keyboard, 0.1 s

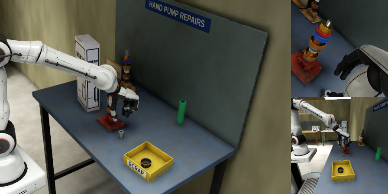R -57 857 1291, -1 100 0, 63 0 78, 45, tips 21 33 177, 34 100 178, 9 99 178, -14 57 94, -30 55 84. Camera 981, 3 50 86, 100 -7 0

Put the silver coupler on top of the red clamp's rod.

> d1 f13 s2
